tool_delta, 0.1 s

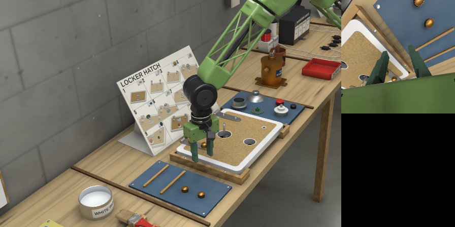R 47 897 1307, 0 100 0, -84 0 -55, 50. Base. Camera 979, -3 48 87, 100 7 0

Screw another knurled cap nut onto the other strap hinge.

R516514499500500462500 B500500500
